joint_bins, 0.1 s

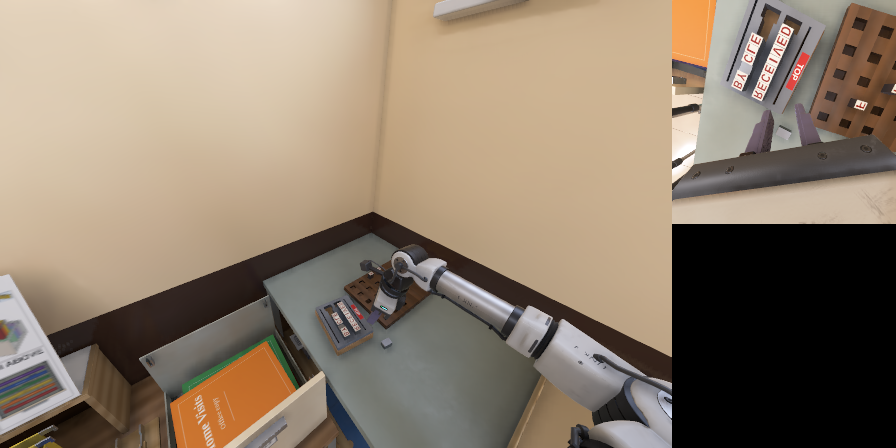R joints 55 92 -89 114 -79 74 -30, 695 82 889, 2 30 -95, 100 -5 0, 31. Torso joints 609. Base. Camera 255 32 1427, 82 30 -49, 35 -94 0

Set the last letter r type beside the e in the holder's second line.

129 122 130 121 136 133 103 72 128 128 128 128
